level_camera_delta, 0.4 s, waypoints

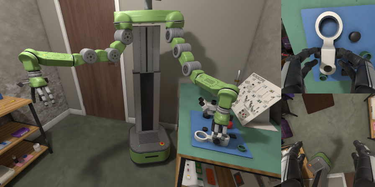R -588 352 684, 4 99 -14, -87 11 49, 126, tips 18 -74 147, 18 74 147, -18 74 147, -18 -74 147. L 415 529 573, 0 100 0, 38 0 93, 56, tips 18 36 146, 18 -36 147, -18 -36 146, -18 36 147. Base. Camera 1348, -1 42 91, 100 3 0

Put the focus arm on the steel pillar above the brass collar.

R500500500 L500501500500500500482t500489500i500511500m500511500r500489500 B500500500
